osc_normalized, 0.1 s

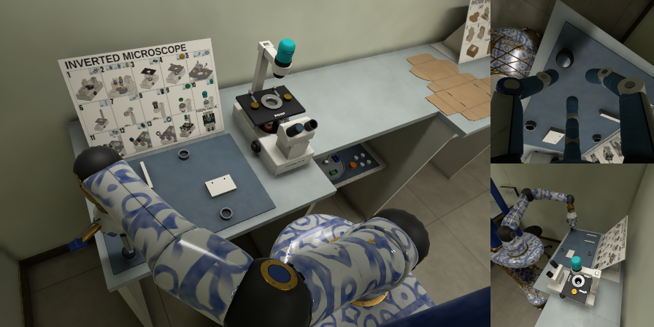R 348 442 100, 3 0 -100, 100 1 3, 41, tips 0 -29 147, 25 14 147, -24 14 146. Base. Camera 11 409 754, 50 -37 -78, -44 -89 14

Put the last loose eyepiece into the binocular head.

[-0.020, 0.015, -0.046, -0.005, 0.006, -0.001, 0.42, 0.000, 0.000, 0.000, 0.000, 0.000, 0.000, 0.000, 0.000, 0.000, 0.000, 0.000, 0.000]
